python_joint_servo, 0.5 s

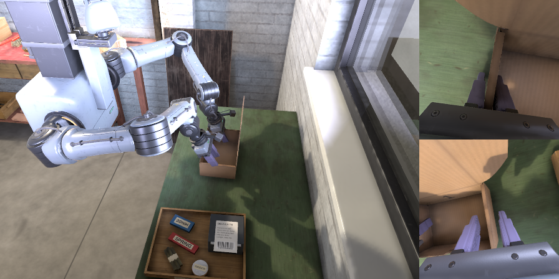R joints 109 10 -113 106 -63 -14 9, 506 16 121, 44 9 -89, -3 -99 -12, 36. L joints 95 46 -117 107 -60 -26 -35, 534 264 21, 39 9 -92, -3 -99 -11, 19. Torso joints 557. Base. Camera 586 -842 1000, -9 74 -67, 99 11 0
right.servo_j([1.895, 0.167, -1.966, 1.849, -1.106, -0.246, 0.152])
right.gripper.move(0.036)
left.servo_j([1.663, 0.795, -2.034, 1.871, -1.042, -0.446, -0.606])
left.gripper.move(0.019)
torso.move(0.557)
base.move(0.000, 0.000, 0.000)

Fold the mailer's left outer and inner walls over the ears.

right.servo_j([1.896, 0.167, -1.965, 1.849, -1.106, -0.245, 0.153])
left.servo_j([1.669, 0.823, -2.038, 1.925, -1.033, -0.518, -0.593])
left.gripper.move(0.017)
